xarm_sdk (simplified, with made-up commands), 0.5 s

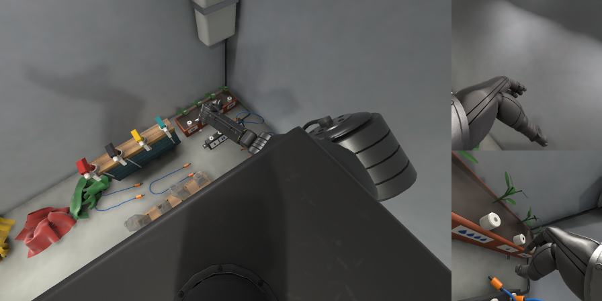R 566 -300 112, -4 -41 -91, 89 -43 15, 16, tips 13 20 104, 12 60 107, 6 37 62, -8 34 55, -18 33 50. L 435 281 710, 77 -56 -31, -60 -80 -3, 81, tips 13 10 103, 18 -89 104, 3 -89 105, -11 -90 102, -24 -88 86. Base. Head -34 66. Camera 103 -32 783, 34 -23 -91, -56 -83 0
right.set_servo_cartesian([566.3, -299.8, 111.6, 170.7, 22.6, 60.9])
right.set_gripper_position(167)
right.move_thumb(12.6, 19.8, 104.3)
right.move_index(11.6, 60.0, 107.1)
right.move_middle(5.5, 36.6, 62.3)
right.move_ring(-8.5, 33.7, 55.4)
right.move_little(-18.0, 32.7, 49.9)
left.set_servo_cartesian([434.6, 281.3, 709.9, -173.9, -72.1, -42.4])
left.set_gripper_position(850)
left.move_thumb(12.6, 10.3, 103.3)
left.move_index(17.7, -89.0, 104.3)
left.move_middle(3.3, -89.5, 105.3)
left.move_ring(-10.6, -90.1, 102.1)
left.move_little(-23.7, -87.9, 85.7)
base.move(0.0, 0.0, 0.0)
head.move(-34.0, 65.8)

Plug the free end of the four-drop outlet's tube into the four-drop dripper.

right.set_servo_cartesian([550.9, -320.5, 92.6, 179.2, 13.5, 43.4])
right.set_gripper_position(170)
right.move_thumb(12.4, 19.8, 104.3)
right.move_index(10.9, 59.7, 106.8)
right.move_middle(5.5, 36.5, 62.3)
right.move_ring(-8.5, 33.7, 55.5)
right.move_little(-17.8, 32.7, 50.0)
left.set_servo_cartesian([434.5, 281.7, 709.9, -174.1, -72.1, -42.3])
